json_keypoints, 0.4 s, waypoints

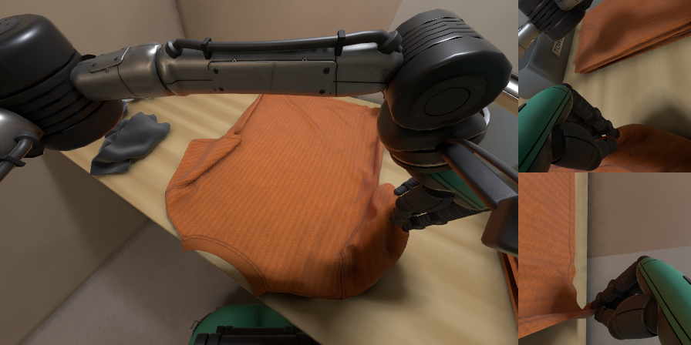R 745 -425 63, 33 -49 -81, 90 42 12, 0, tips 14 45 123, 23 52 126, 5 45 124, -13 47 121, -27 49 109. L 318 -216 103, 1 1 -100, 10 99 1, 0, tips 15 -40 124, 22 -52 126, 2 -49 126, -12 -47 122, -27 -49 109. Base. Head 0 34. Camera 213 0 348, 62 0 -78, 0 -100 0
{"right": {"points": [705.1, -366.9, 159.6, 735.9, -429.5, 61.5, 753.9, -421.2, 63.9], "thumb": [14.4, 44.9, 123.1], "index": [22.7, 51.7, 126.1], "middle": [4.9, 44.6, 124.0], "ring": [-12.7, 46.6, 121.2], "little": [-27.2, 49.0, 109.4]}, "left": {"points": [316.6, -217.0, 222.9, 319.1, -206.4, 103.0, 317.1, -226.3, 102.8], "thumb": [14.8, -39.8, 124.1], "index": [21.7, -51.7, 126.1], "middle": [2.1, -49.1, 125.6], "ring": [-12.2, -47.2, 121.9], "little": [-27.4, -49.1, 109.3]}, "base": [0.0, 0.0, 0.000], "head": [-0.001, 0.601]}

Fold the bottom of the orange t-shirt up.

{"right": {"points": [720.9, -339.4, 171.0, 751.1, -402.3, 72.8, 769.2, -394.1, 75.2], "thumb": [21.3, 83.1, 98.0], "index": [17.6, 23.9, 111.1], "middle": [5.1, 35.8, 118.5], "ring": [-12.7, 46.4, 121.1], "little": [-27.6, 49.4, 109.4]}, "left": {"points": [345.5, -166.9, 234.3, 346.9, -161.6, 114.0, 345.2, -181.5, 114.8], "thumb": [21.7, -81.0, 98.9], "index": [18.1, -24.5, 112.0], "middle": [5.6, -36.3, 118.2], "ring": [-12.1, -47.4, 121.9], "little": [-27.4, -49.8, 109.3]}, "base": [0.0, -0.2, 0.000]}
